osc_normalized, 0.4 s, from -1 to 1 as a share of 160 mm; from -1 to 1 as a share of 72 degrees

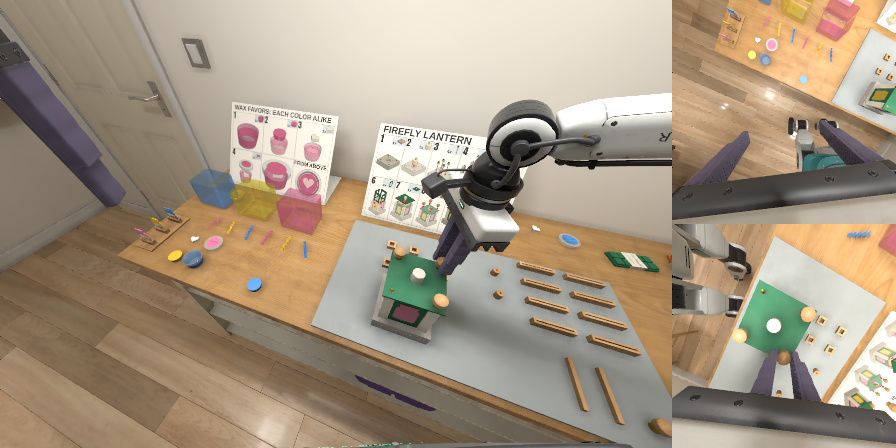R 399 -226 171, 0 0 -100, 100 -5 0, 24. L 330 290 403, 0 0 -100, 18 -98 0, 128. Base. Camera 150 -3 543, 70 -3 -72, -4 -100 0

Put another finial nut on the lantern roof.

[0.003, 0.005, 0.000, 0.001, 0.003, 0.003, 0.40, 0.000, 0.000, 0.000, 0.000, 0.000, 0.000, -1.00, 0.000, 0.000, 0.000]
